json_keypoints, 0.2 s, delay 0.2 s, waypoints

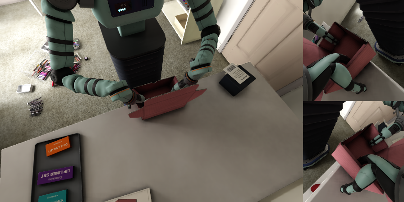R 388 -116 825, 5 -25 -97, 4 97 -25, 65, tips 13 2 104, 18 80 105, 4 80 106. L 400 125 828, 8 26 -96, 4 96 27, 63, tips 13 -2 104, 18 -78 105, 4 -78 105. Base. Camera 656 -141 1473, -38 15 -91, 36 93 0
{"right": {"points": [381.9, -85.5, 941.2, 386.4, -157.0, 836.0, 389.9, -74.8, 814.6], "thumb": [12.9, 2.4, 104.3], "index": [18.0, 80.2, 105.2], "middle": [3.8, 79.8, 105.9]}, "left": {"points": [390.6, 93.0, 943.3, 401.6, 164.5, 839.0, 398.0, 84.6, 816.8], "thumb": [12.6, -2.5, 104.2], "index": [17.8, -78.1, 105.0], "middle": [4.0, -78.0, 105.3]}, "base": [0.0, 0.0, 0.000]}

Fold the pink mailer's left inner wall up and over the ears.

{"right": {"points": [372.3, -97.9, 938.8, 391.1, -165.7, 835.0, 395.1, -95.8, 815.5], "thumb": [12.8, 2.3, 104.3], "index": [17.8, 75.2, 106.0], "middle": [3.3, 73.6, 105.9]}, "left": {"points": [381.9, 106.5, 939.5, 406.6, 172.1, 835.7, 403.2, 103.0, 816.1], "thumb": [12.7, -2.6, 104.3], "index": [17.6, -72.9, 105.8], "middle": [3.0, -74.1, 105.3]}, "base": [0.2, -0.8, 0.000]}
